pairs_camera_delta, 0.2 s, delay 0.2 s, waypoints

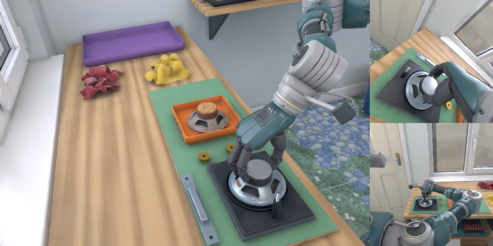R 145 92 608, 8 80 59, -96 23 -18, 47, tips 14 14 124, 24 76 126, 6 76 126, -10 43 56, -22 42 51. Camera 521, -8 -80 -59

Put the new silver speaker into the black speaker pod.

position x=+1 y=+2 z=+2 rotation rx=-0.2 ry=+0.0 rz=+0.3 grip=-15 thumb thumb_x=+2 thumb_y=+30 thumb_z=-7 index index_x=-2 index_y=-16 index_z=-3 middle middle_x=+0 middle_y=-14 middle_z=-4 ring ring_x=-1 ring_y=+0 ring_z=+1 little little_x=+0 little_y=+0 little_z=+0
